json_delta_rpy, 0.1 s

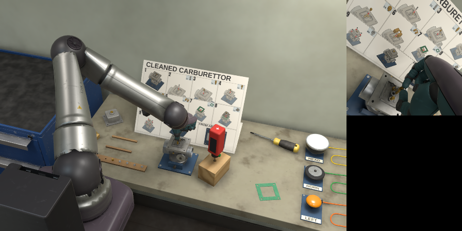R 519 -117 138, 4 0 -100, 100 0 4, 0, tips 18 36 106, 19 54 108, 7 44 65, -10 41 58, -22 41 53. Base. Camera -445 -399 1097, 72 23 -65, 30 -95 0

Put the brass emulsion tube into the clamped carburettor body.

{"arm": {"position": {"x": 0.1, "y": 0.0, "z": -1.7}, "rotation": {"roll": 1.7, "pitch": -0.6, "yaw": 0.0}}}
